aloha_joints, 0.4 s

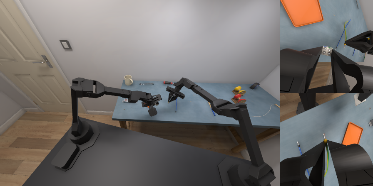R joints 36 48 48 24 85 35, 468 -74 106, -23 33 -91, 7 94 33, 6. L joints 57 21 97 -23 24 -84, 394 23 123, 48 -43 -76, 20 -79 58, 19. Camera -127 21 712, 71 19 -68, 25 -97 0
[0.990, 0.369, 1.688, -0.409, 0.427, -1.473, 0.29, 0.626, 0.829, 0.831, 0.418, 1.478, 0.612, 0.09]

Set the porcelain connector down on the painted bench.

[0.999, 0.402, 1.617, -0.403, 0.456, -1.477, 0.14, 0.535, 0.742, 1.012, 0.710, 1.384, 0.202, 0.01]
